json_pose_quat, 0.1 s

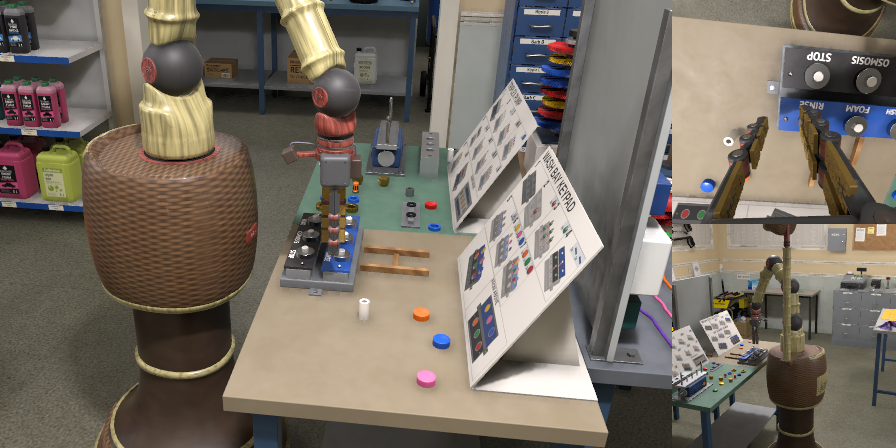R 454 -221 930, 0 1 -100, -28 96 1, 41. Base. Camera 736 -1305 1498, -22 87 -43, 97 26 2
{"arm": {"position": [0.454, -0.221, 0.930], "rotation": [0.000, 0.139, -0.990, -0.006], "gripper": 0.041}, "base": [0.000, 0.000, 0.000]}

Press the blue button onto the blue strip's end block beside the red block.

{"arm": {"position": [0.507, -0.250, 0.922], "rotation": [-0.002, 0.139, -0.990, -0.005]}}
